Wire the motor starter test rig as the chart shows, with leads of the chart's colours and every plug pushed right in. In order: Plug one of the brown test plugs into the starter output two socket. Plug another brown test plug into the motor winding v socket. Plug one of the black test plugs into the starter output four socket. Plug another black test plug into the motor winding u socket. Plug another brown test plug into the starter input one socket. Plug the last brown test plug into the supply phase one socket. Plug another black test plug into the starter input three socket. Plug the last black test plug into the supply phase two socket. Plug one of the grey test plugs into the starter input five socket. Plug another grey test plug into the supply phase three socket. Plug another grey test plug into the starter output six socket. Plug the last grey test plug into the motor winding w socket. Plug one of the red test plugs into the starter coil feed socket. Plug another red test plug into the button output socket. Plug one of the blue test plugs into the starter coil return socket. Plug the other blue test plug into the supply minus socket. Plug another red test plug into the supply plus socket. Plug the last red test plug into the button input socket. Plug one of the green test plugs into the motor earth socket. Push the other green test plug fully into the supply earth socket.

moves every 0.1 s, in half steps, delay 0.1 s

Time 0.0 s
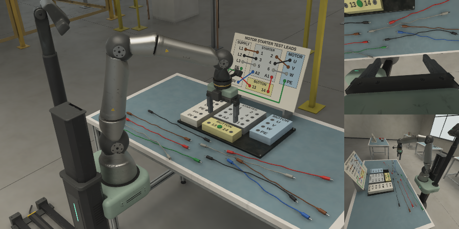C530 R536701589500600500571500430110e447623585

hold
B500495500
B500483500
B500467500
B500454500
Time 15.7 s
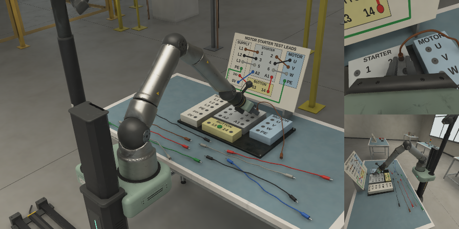C530 R584747673562569537551500414020e493640625

R460454475497498505500
R455446472491492512500
R455444470488484520500
R463440463485482523500
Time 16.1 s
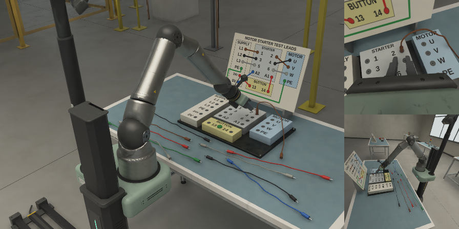C530 R576738669558573536553500415020e489629617

R470438457480480524500
R487446446478480526500
R510456437478480526500
R527472432478478524500
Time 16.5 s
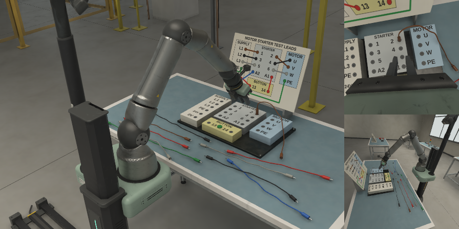C530 R570725657537588531566499425020e497617592

R538486430478478524500
R545498432478480524500
R549506435477480522500
R550514437475480521500
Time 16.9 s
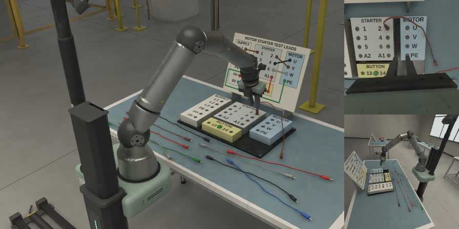C530 R578722642517597520577500436020e508619579

R552518438473480519500
R554520438474480517500
R552522440472480516500
R548528441472482514500
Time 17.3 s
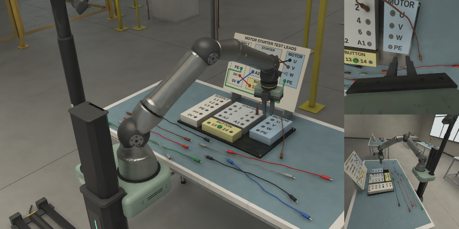C530 R590726628501600502586500449020e520630579

R545532444472480514500
R540542447471480512500
R534552458469480512500
R520552474469482510500
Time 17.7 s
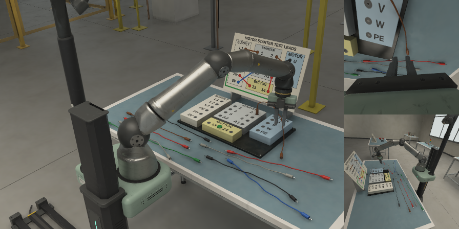C530 R599734616491597479593500463020e530644583

R511548486474482509500
R503534495480486506500
R503522497487492501500
R500510500494496501500
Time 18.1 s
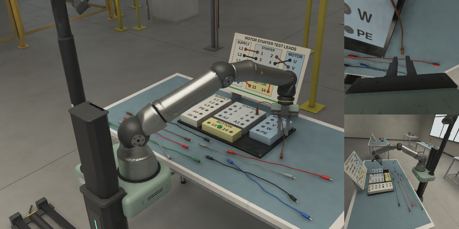C530 R601743614489592462596501474020e535658591

hold
hold
hold
R497512485492502500506
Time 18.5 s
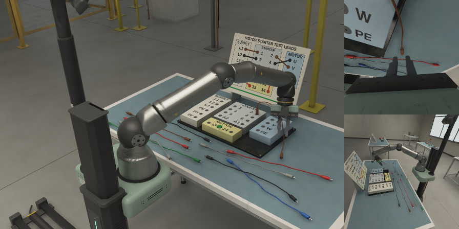C530 R601744614489591460597500475020e535660593

R493528468481504502500
R489548457476504505500
R489558457476504507500
R493556468483504504500
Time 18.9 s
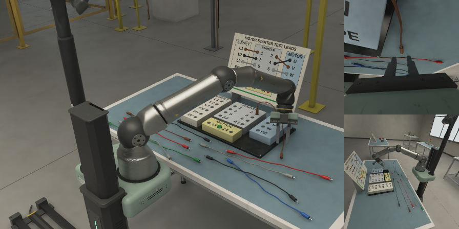C530 R600751606486584448596499472026e536664595

R496548483491502502500
R498534491
R498522498
hold
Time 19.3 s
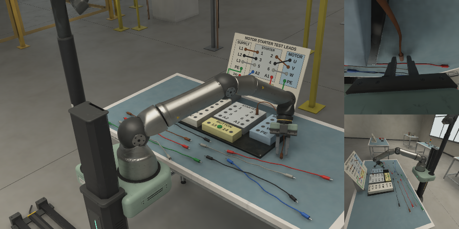C530 R599760603483581444596499471026e538672596

R500502500
hold
hold
R500500500500500500474
hold
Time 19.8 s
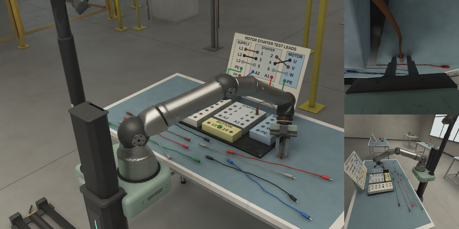C530 R599761603484581444596499471026e538673596

hold
hold
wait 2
R500490500
R500478500502500498500
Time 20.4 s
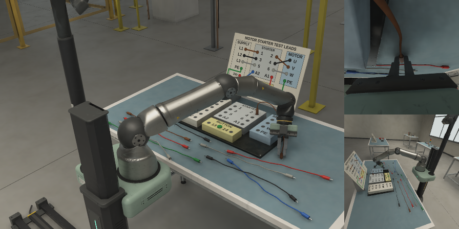C530 R599761603484581444596499471012e538673596

R500458502513502497500
R500440502524506493500
R499428504531508490500
R496426507533508489500
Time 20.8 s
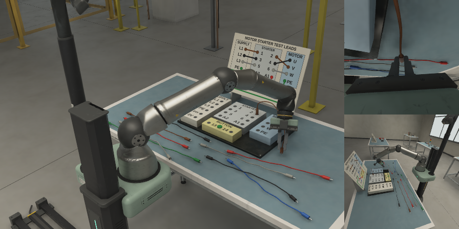C530 R599753603485586452595499469012e536662592

R495426513535508489500
R492430519536508487500
R489442532536508487500
R484456546534508487500
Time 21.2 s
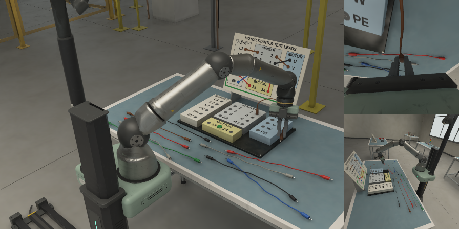C530 R598737606492597476593499463012e530642581

R482472553534508485500
R481482557534508485500e473460465
R479488557534508485500
R479492557534508485500
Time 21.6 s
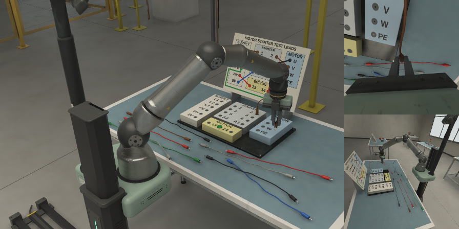C530 R594730617502600502590499457012e523631573

R477492558534508483500
R479492557534508483500
R483494558532508482500
R489498559532508482500
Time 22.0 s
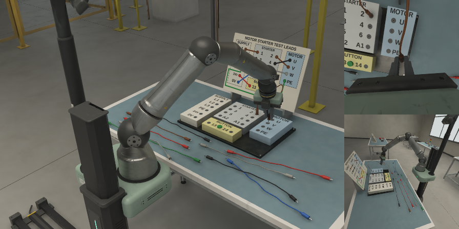C530 R589728630516595527587499451012e518625568

R498504557533508481500
R509512555533508481500
R518520551531508480500
R523528546531508478500
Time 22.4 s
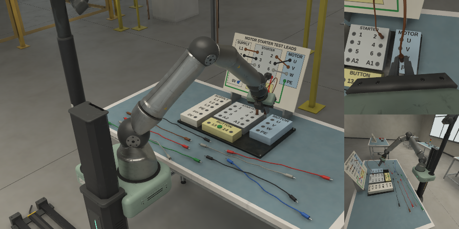C530 R589729642531583547584499446012e518625565

R522534540531508478500
R520538529529508480500
R513536517520504484500
R506532510512502490500
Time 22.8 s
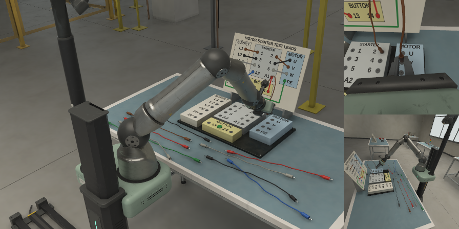C530 R593736651546565561580499440012e528636561

R503524505507502495500
R502516502
R500508500
hold
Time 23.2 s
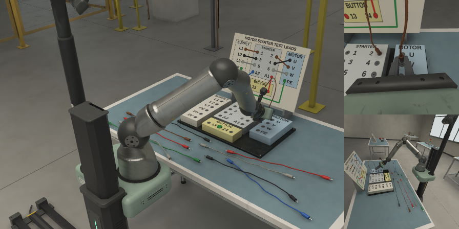C530 R594741652550558564579499439012e533642560

hold
hold
R498506500510498494500
R496512499517498489500
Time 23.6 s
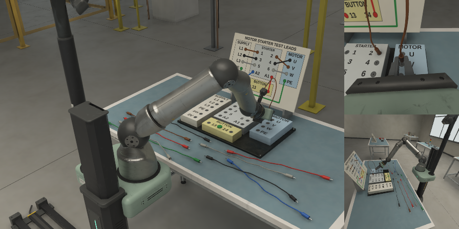C530 R594741653550558565580499439012e533642560

R497512497512500492500
R498510502505500497500
R498512502
R502514498
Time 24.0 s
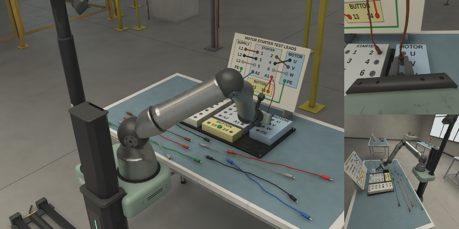C530 R593744652552550569580500440012e537649554

R500514500
R500518500
R500522500
R500522500
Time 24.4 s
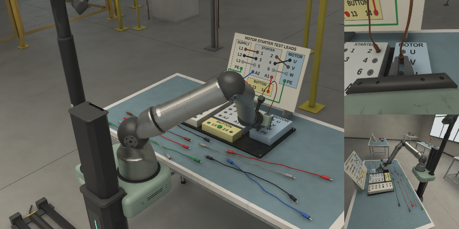C530 R594746652552549569580500440012e538651554

R500524498
R498526498
R498520498
hold
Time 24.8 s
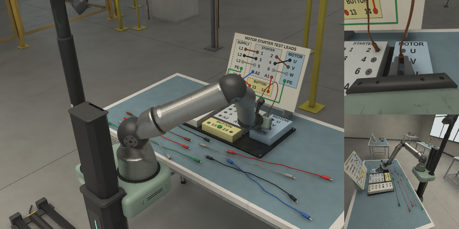C530 R594748652553548570580500440013e539654554

R498508498
R498500498
hold
hold
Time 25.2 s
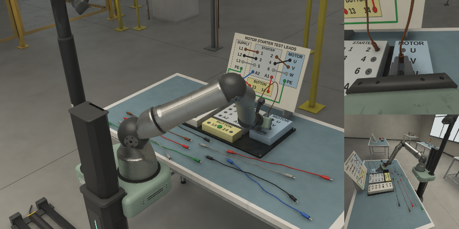C530 R594748652552550569580500440012e539653554

R498500498500500502514
R498498498500500502508
hold
R500500500
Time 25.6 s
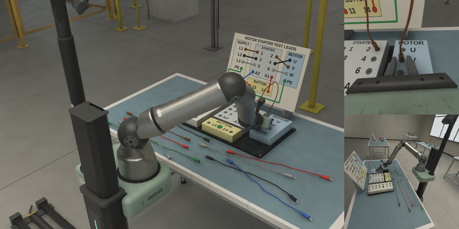C530 R594748652552550569580500440020e539653554

hold
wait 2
R497496495
R492492488
R484484478498500500500
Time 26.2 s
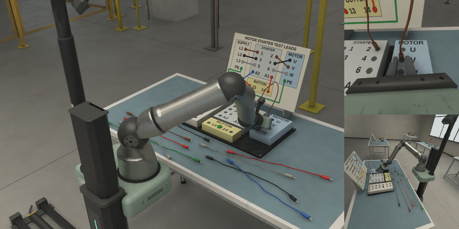C530 R593747651552551569580500440020e539652554

R478478471495502503500
R475474466488508510500
R475472466480514516500
R474468470477516520500
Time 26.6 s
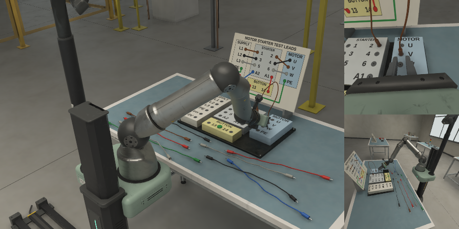C530 R588743645552557563577500437020e533643553

R475468466477518522500
R475468464476520524500
R477468466476520524500
R477468466478520524500
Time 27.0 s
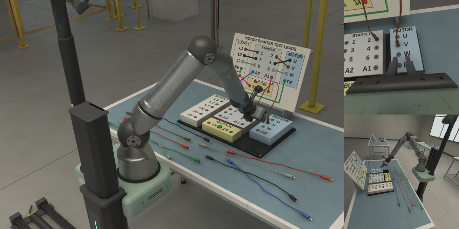C530 R583736637548575545568500427020e517624567

R477470464480522524500
R478474460480522524500
R479482457482522525500
R479490455482524527500
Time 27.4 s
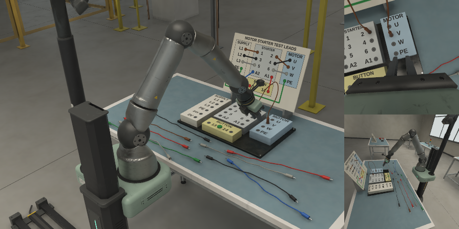C530 R578730629539588527556501417020e499615582

R477498454484524527500
R473504455484524525500
R470506457486524526500
R465506464488524526500
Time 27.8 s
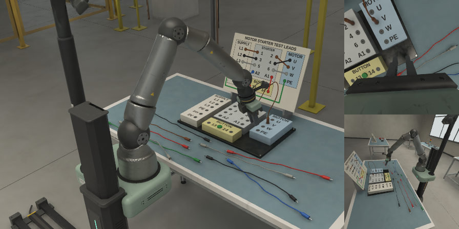C530 R572730619524596511540500408020e493614589

R462504467490526527500
R457502470492526527500
R455500474494526527500
R452500477494528525500
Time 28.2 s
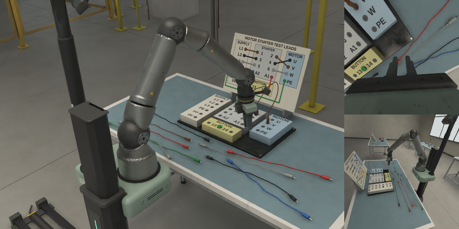C530 R563730612506600502521500402020e493614591

R451500479496528526500
R450500483498526526500
R453500482499528524500
R450500483501528525500
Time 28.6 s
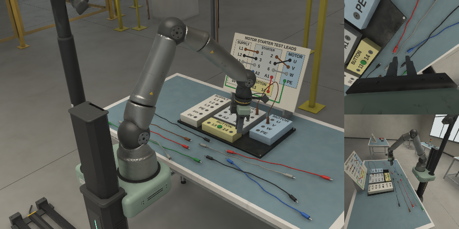C530 R554730608489599500503500400020e493614591

R450502483503528523500
R452506484503530523500
R452510484504530521500
R454516484506530522500
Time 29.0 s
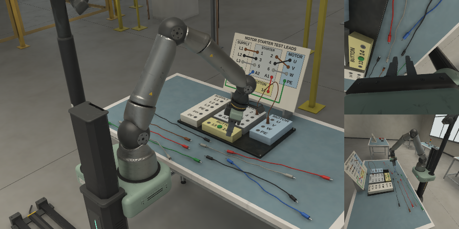C530 R542731604470595507477500403020e493614589

R458522485506530520500
R466532488508532520500
R473538490508532518500
R483538492509530516500
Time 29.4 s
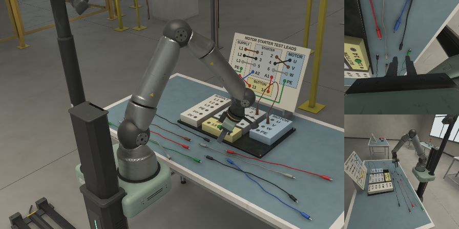C530 R533737601459589520455500411020e497615587

R492532498509528514500
R498522500506522510500
R500514498505514505500
hold
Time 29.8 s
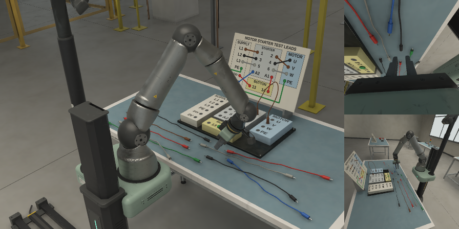C530 R532743600457584533439500421020e505619585

hold
hold
R490508508503502505506
R480520516506504510500
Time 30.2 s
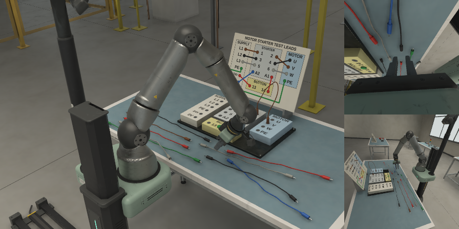C530 R531744600457583535438500422020e506620585

R473532523510504512500e530528515
R470542526513504515500
R473548523513504515500
R480548516510504512500
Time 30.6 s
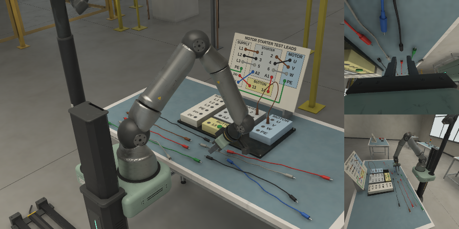C530 R525751606449575542435500424026e512626587

R485542511507504508500
R492534507
R498522502
R500514500500500500500
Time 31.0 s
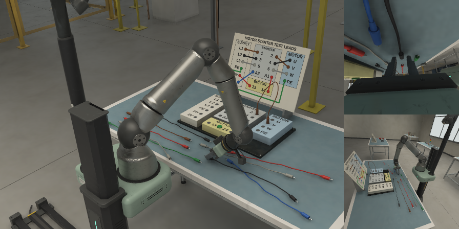C530 R523760608447571546434499425026e521634588

hold
R500502500
hold
hold
R500500500500500500474
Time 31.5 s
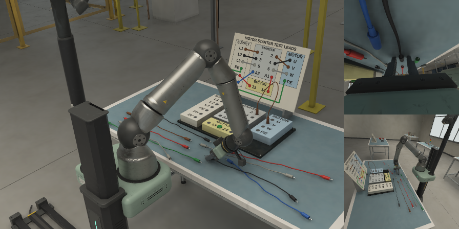C530 R523761608447571546434499425026e522635588

hold
hold
hold
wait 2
R500486500
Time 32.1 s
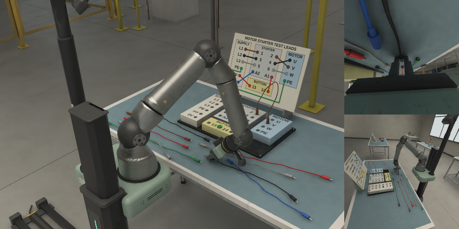C530 R523761608447571546434499425012e522635588

R500468502498498498500
R499442506492496490500
R496418511485492484500
R491406525482488478500
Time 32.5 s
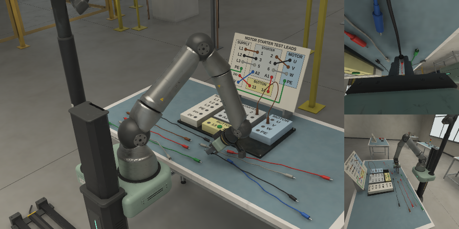C530 R523752608450575542435500424012e515629588

R486410536481486475500
R482422553479486473500
R478436571479488473500
R481452586482488471500
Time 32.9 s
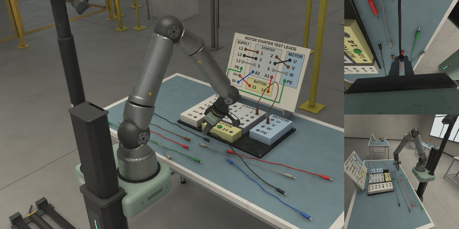C530 R520735616460587528442500418012e490611588

R490466594484486472500
R504472597484486472500
R519474594484488470500
R535478585484488470500
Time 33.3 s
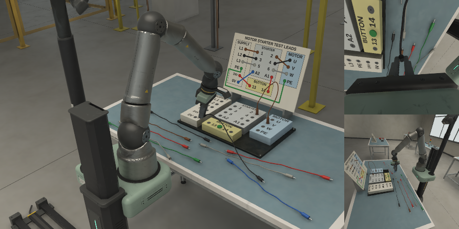C530 R518726638481598510452499412012e476608591

R551484578486488470500
R563492569486486468500
R571498558486486468500
R577502551487488466500
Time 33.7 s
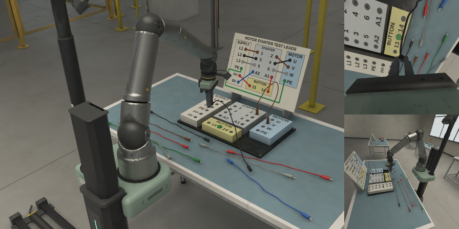C530 R530722655503600498461499408012e473613603

R581508542489488467500
R583512534489486467500
R584516528491486467500
R585520524491486465500
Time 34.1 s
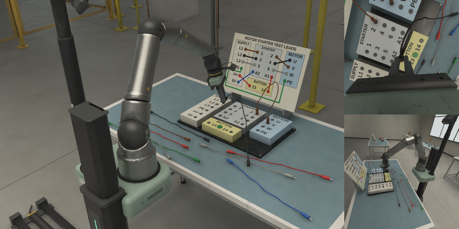C530 R548724664528596490470499405012e473621616

R586522519491486465500
R585526514491488465500
R582530508493488466500
R573536502495486466500
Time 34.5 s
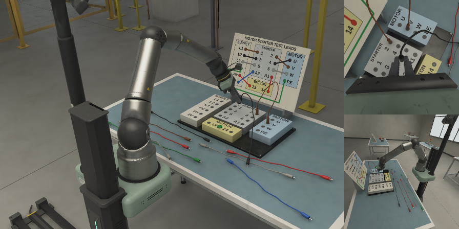C530 R566729669552585488479499402012e473632627

R562542495494488470500
R544544495495492476500
R528542494497494485500
R514532493500498492500
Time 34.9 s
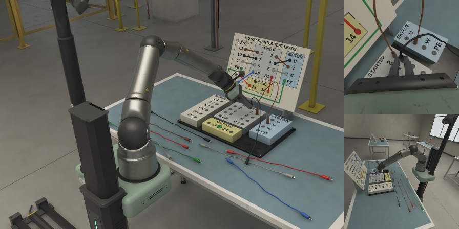C530 R577738669568572490487499401012e471645637

R505522495
R500512498500500500500
hold
hold
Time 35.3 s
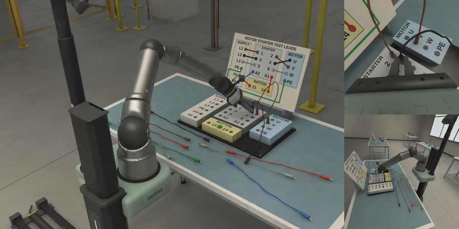C530 R579742668570571491487500401012e470650641

hold
hold
hold
R500504498
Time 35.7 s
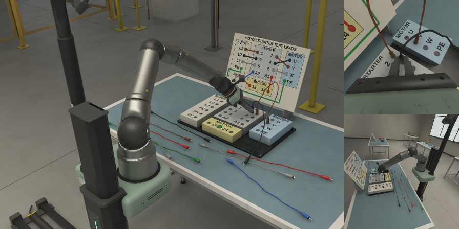C530 R579742668570571491487500401012e470649640

R500508498500500498500
R500512498
R498512500
R500512500
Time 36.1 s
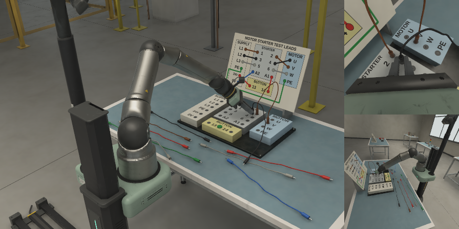C530 R579744668571570491487500401012e470651641

R500512500
R500514500
R500518498
R500522498
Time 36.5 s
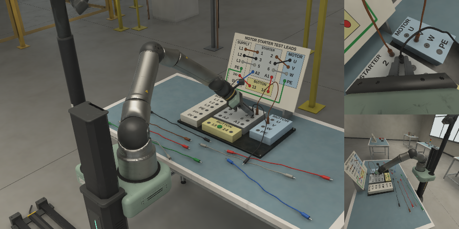C530 R579746668571570491487501401012e470653642

R500522498
R500524498
R500522498
hold
